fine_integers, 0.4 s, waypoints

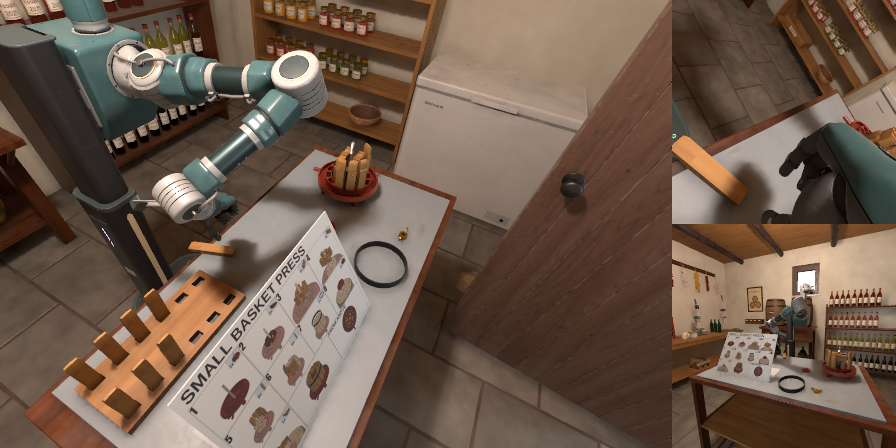R -47 -373 935, 6 -12 -99, 89 45 0, 23, tips 15 21 124, 15 73 126, 6 44 74, -10 40 66, -21 39 60. Base. Camera -419 -841 1549, 64 27 -72, 46 -88 8
-4732,-37313,93519,15895,25728,-1004,2269,1486,2078,12433,1526,7307,12559,648,4388,7386,-959,4009,6638,-2149,3918,5965,0,0,0

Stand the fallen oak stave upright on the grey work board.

-6511,-30008,86927,14528,21526,-4478,3084,1494,1518,12426,1466,7849,12485,645,4383,7390,-963,4009,6647,-2131,3952,5944,10,-3,-1
